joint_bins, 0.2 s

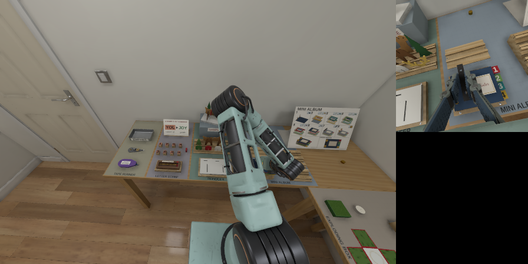R joints -14 66 -58 135 132 74 47, 459 -207 108, 65 -1 -76, -2 -100 0, 15. Torso joints 440. Base. Camera 1 139 779, 71 3 -71, 5 -100 0

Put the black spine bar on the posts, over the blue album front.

123 127 130 139 134 130 121 17 129 128 128 128
